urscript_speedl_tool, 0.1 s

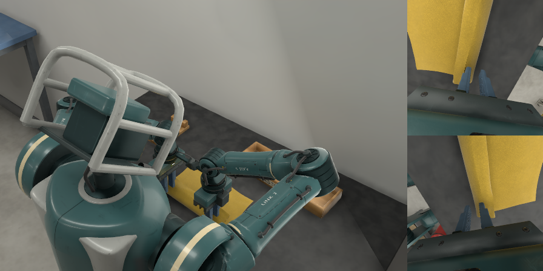R 31 1002 848, -1 100 0, 65 0 76, 20. L -103 1003 964, -1 100 0, -66 0 -75, 20. Base. Camera 1050, 0 64 77, 100 -1 0

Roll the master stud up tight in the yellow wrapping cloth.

speedl(in_tool([0.005, 0.036, 0.000, 0.00, 0.00, 0.00]), a=5) # right
rq_move(209) # right
speedl(in_tool([-0.005, -0.036, 0.000, 0.00, 0.00, 0.00]), a=5) # left
rq_move(209) # left
set_base([0.000, 0.000, 0.00])
